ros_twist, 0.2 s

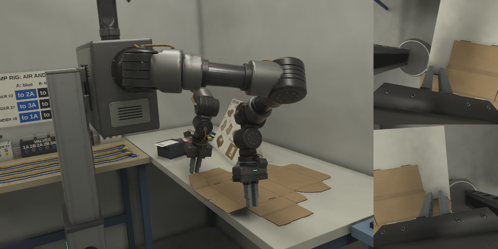R 386 -275 54, -11 -23 -97, -98 -12 14, 14. L 362 110 56, -15 22 -97, 99 1 -15, 14. Base. Camera -185 -1114 540, 39 90 -21, 91 -41 -7

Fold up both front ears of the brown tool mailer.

right_twist: {linear: {x: -0.015, y: 0.135, z: 0.065}, angular: {x: 0.26, y: -0.32, z: -0.18}}
right_gripper: {position: 0.014}
left_twist: {linear: {x: 0.001, y: -0.137, z: 0.065}, angular: {x: -0.18, y: -0.37, z: 0.20}}
left_gripper: {position: 0.014}
cmd_vel: {linear: {x: 0.000, y: 0.000}, angular: {z: 0.00}}
